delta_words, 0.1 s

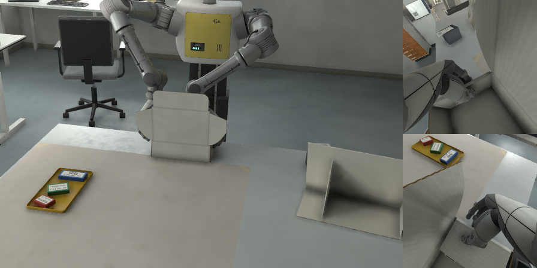R -166 892 1812, 45 82 -35, -88 47 -2, 30, tips 14 22 134, 25 78 135, 6 58 120, -11 73 132. L 65 919 1805, -17 96 -22, -97 -13 20, 5, tips 19 -50 132, 25 -70 136, 7 -71 135, -11 -70 131. Base. Camera 975, 1 44 90, 100 -3 0

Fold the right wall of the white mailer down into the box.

R right 18 down 21 near 7 tipnear 1 cw 1 tipleft 4 open 14t500498500i500502500m501521515r500509500 L left 6 tipleft 1 close 5t503474486i497522492m499509497r500504499
